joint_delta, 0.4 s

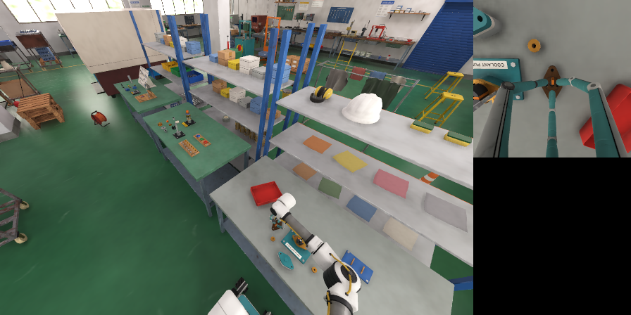R joints 71 -2 -89 79 71 -88 24, 540 175 907, 0 0 -100, 54 84 0, 22, tips 0 -17 199, 15 9 199, -15 9 200. Torso joints 458. Base. Camera 37 56 1986, 50 50 -71, 71 -71 0

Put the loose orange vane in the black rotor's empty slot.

R486494495483489511516501t500500500i500500500m500500500 B500500500
